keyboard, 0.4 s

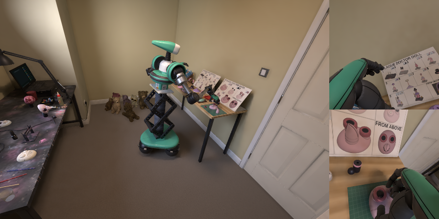R 642 720 1477, 6 97 22, 96 1 -29, 25, tips 16 19 108, 16 75 108, 6 43 74, -9 40 66, -21 39 59. L 329 465 2017, 67 74 7, -65 63 -42, 96, tips 15 12 123, 21 -106 124, 4 -106 125, -13 -107 122, -28 -104 102. Base. Camera 782, 3 50 86, 100 -6 0

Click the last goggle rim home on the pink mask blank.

R> a55 s9 i6 e13 l4 z5 thumb 0 -2 -1
